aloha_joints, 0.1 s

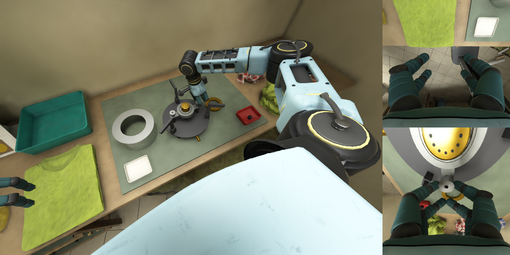R joints 80 55 -97 90 76 -86 44, 480 -344 131, -10 -23 -97, 99 -12 -7, 22, tips 19 -19 131, 19 20 131, -19 7 127, -19 -8 128. L joints 98 84 -84 132 -79 99 -47, 347 294 313, 0 -3 -100, -11 -99 3, 62, tips 19 39 131, 19 -39 131, -19 -39 131, -19 39 131. Torso joints 779. Base. Head -34 59. Camera 110 -37 664, 43 -29 -86, -56 -83 0
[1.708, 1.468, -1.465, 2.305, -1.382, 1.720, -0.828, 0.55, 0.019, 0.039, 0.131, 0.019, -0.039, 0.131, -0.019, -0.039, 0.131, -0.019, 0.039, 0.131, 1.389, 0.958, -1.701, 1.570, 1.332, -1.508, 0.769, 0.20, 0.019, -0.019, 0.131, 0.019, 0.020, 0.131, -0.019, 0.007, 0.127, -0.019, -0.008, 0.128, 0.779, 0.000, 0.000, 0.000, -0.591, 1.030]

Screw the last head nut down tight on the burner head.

[1.709, 1.469, -1.465, 2.306, -1.381, 1.720, -0.828, 0.56, 0.019, 0.039, 0.131, 0.019, -0.038, 0.131, -0.019, -0.038, 0.131, -0.019, 0.039, 0.131, 1.348, 0.908, -1.638, 1.446, 1.443, -1.605, 1.339, 0.06, 0.019, -0.011, 0.129, 0.019, 0.007, 0.127, -0.019, 0.008, 0.128, -0.019, -0.009, 0.128, 0.779, 0.000, 0.000, 0.000, -0.591, 1.029]
